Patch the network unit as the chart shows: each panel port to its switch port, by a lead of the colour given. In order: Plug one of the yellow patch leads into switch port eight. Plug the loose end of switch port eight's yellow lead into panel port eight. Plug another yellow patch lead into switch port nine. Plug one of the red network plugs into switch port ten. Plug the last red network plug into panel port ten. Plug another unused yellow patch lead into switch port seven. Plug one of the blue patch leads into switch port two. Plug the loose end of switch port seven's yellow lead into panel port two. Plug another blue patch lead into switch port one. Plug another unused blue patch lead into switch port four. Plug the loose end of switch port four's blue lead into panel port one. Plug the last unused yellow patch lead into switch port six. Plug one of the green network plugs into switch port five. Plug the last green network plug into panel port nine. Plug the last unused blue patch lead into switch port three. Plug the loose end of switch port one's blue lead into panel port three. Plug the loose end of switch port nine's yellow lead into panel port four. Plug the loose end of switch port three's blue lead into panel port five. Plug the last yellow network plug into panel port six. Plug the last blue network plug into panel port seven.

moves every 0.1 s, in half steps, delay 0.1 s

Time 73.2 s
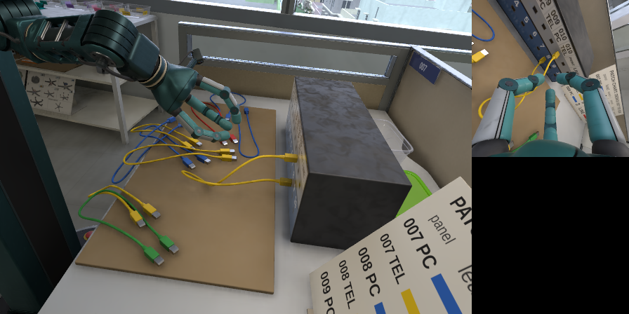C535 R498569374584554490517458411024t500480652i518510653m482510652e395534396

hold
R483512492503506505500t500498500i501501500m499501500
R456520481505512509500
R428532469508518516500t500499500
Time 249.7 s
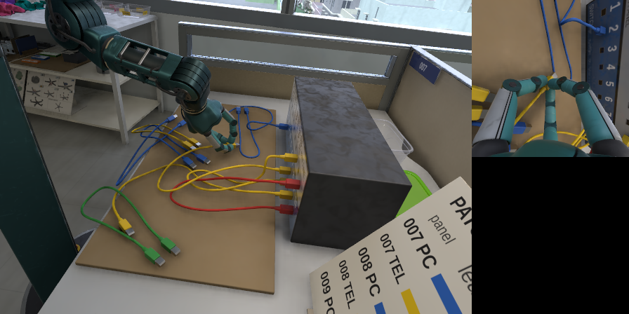C535 R500602413558577527571468437007t500485651i504502649m487508651e419535409

R500474503t499508496m508491494
R501468506501500498500t499508496m508491494
R500458510501502496500t499508496i500499500m508490495
R499446517503502492500t499508496i500499500m508490495
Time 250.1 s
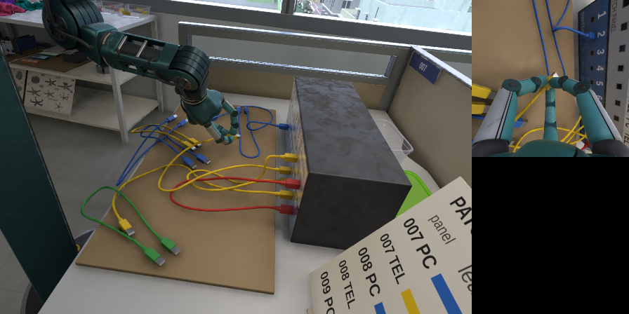C535 R500595414559576527571468437008t500485651i506504651m486508651e418535409

R496434528506502489500t499508496i501500500m508490494
R497422539506502487500t499508496i501500500m508490494
R497410549506502482500t499509496i500499500m509489494
R505416565508498483500t499510495i498498499m510488493
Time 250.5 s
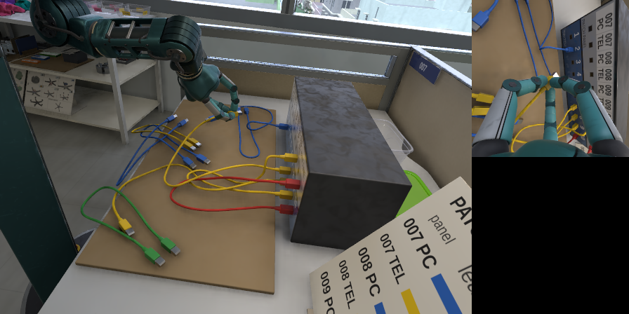C535 R500580420566570528566464435009t500486651i507504651m486508651e412535411

R517442585506494489500t499511494i497497498m511487491
R528466601504492495500t499512494i496497498m512487491
R531482609504492498500t499512494i497497498m512487491
R532490612503492500500t499510495i498498499m511487492
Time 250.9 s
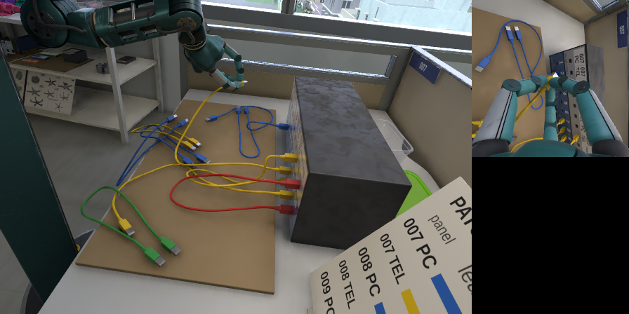C535 R503568439569564533566462436007t500486651i506503650m487508651e409534407

R529492612t499511495m511487492
R530492608t499511494i499498499m511487491
R535494601500502500500t499512494i499499499m511486491
R539502554498516499500t499511494i499499499m511486491
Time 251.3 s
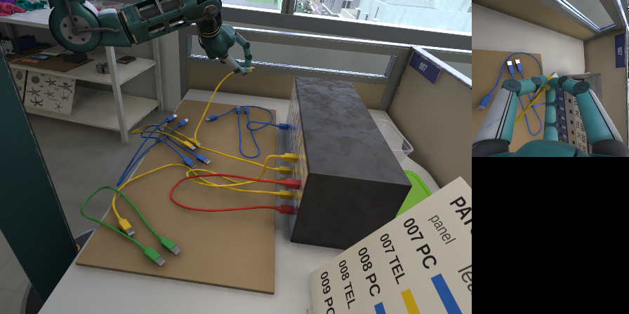C535 R510566463568564535568462437007t500486651i505503650m487508651e421535406

R543512475498536499500t499511495i500499500m511486492
R543520417500546500500t499511495i500499500m511486492
R539522396501548498500t499510495i500499500m510488493
R537522394501548498500t499511494i499498499m512487491
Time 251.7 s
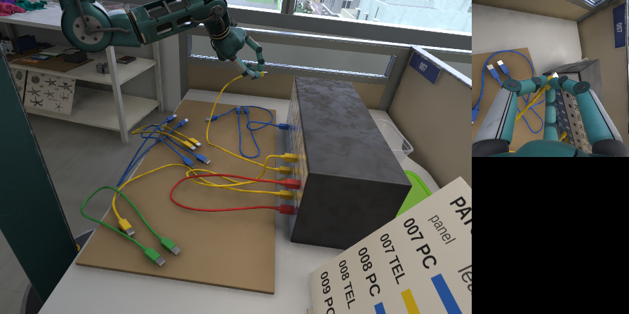C535 R519569456575564515549462422008t500486651i506503650m487508651e425536408

R539528399498548499500t499511494i499498500m512486491
R543536419498538499500t499511494i499499499m512486491
R540544453498522499500t499511494m511486491
R531540476t499511494i500499499m511486491
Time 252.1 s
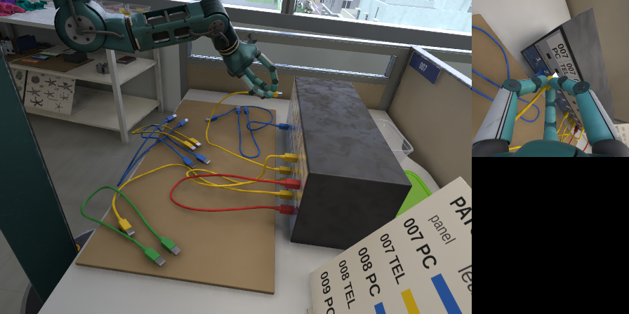C535 R528576436577564493524462411007t500486651i506503650m487508651e423536407

R519528489t499511495i500499500m511486492
R508512496500502500500t499509495i500499500m509488493
Rt499507497i501500501m507491495
Rt499507497m508490495
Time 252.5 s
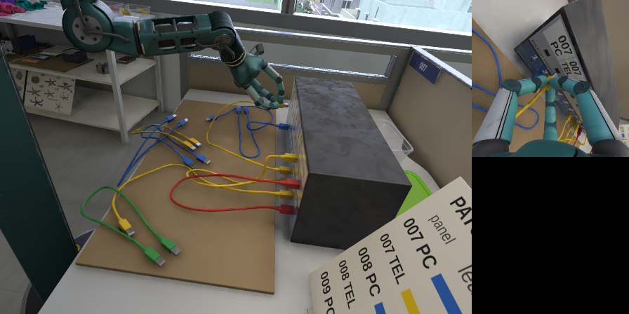C535 R531581434576564491521461410008t500486651i506503650m487508651e427535408

Rt499509496m508490494
Rt499509496m508490494
Rt499505498i502501501m505494497
Rm505494497
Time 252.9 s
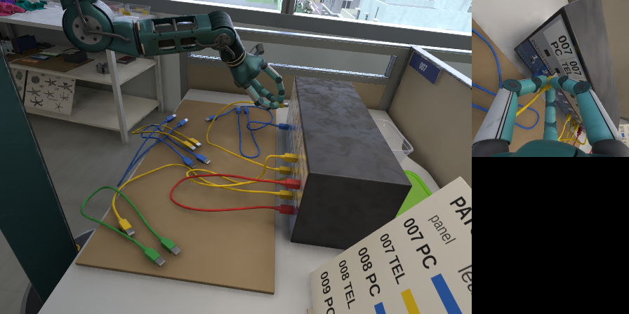C535 R531581434576564490521461410009t500486651i507504651m486508651e427535408

Ri496498497m506494496
Rm506494496
Rt500506497m506494496
Ri499500500m507492496
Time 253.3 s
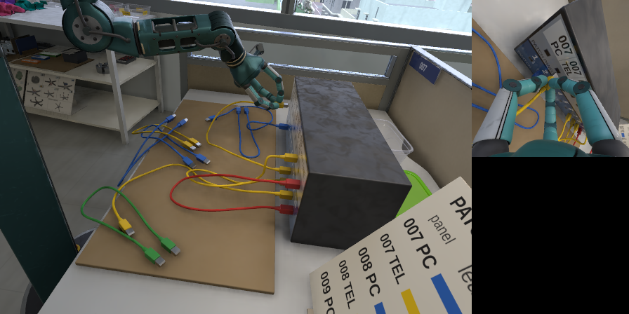C535 R531581434576564490521461410007t500485652i505503649m486508651e427535408

Rt499508496i498499499m508491495
Rt499509496i497498498m510490494
Rm510490494
Rt499509495m510490493
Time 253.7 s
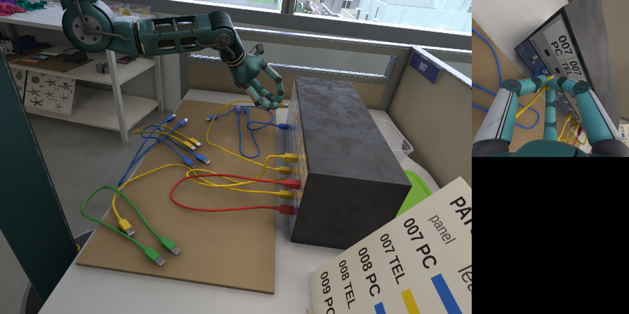C535 R531581434576564490521461410007t500486651i504502649m486508651e427535408

Rm510490494
Rt499509495i498499499m510490493
Rm510490493
R503502500500498500500t499509496m510489494
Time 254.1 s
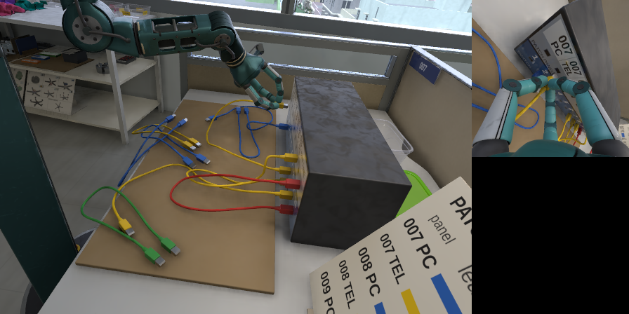C535 R531581434576564490521461410006t500486651i504502648m486508651e427535408

R510502500500498503500t499509496i499499500m510489494
R514502498502498504500t499509496m510489494
R514500498t499509495m510489493
R511500499t499509495m510489493
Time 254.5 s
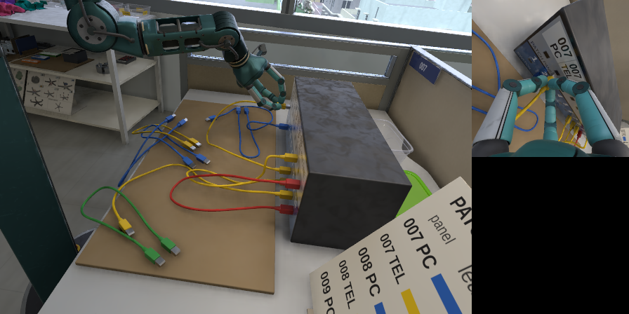C535 R533581434575565492523462410006t500486651i503502649m486508652e429535408

R510500500t499509495m510489493
R508500499t499509495i500499500m510489493
R511498499t499510495i499499499m511488492
R511500499t499512494i497498498m512487491
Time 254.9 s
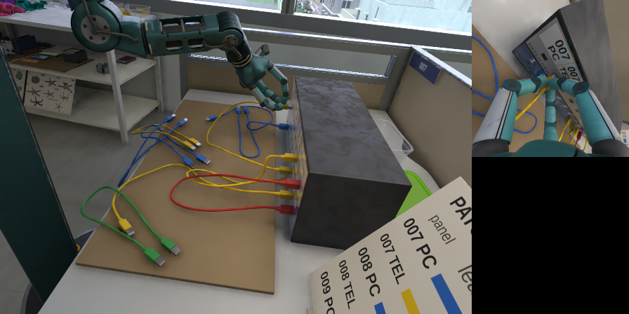C535 R535581434575565492523462410006t500486651i504502649m487508651e431535409

Rt499513493i495497496m513486490
Rt499514493i494496496m514486490
Rt499514493m514486490
Rt499513493m514486490
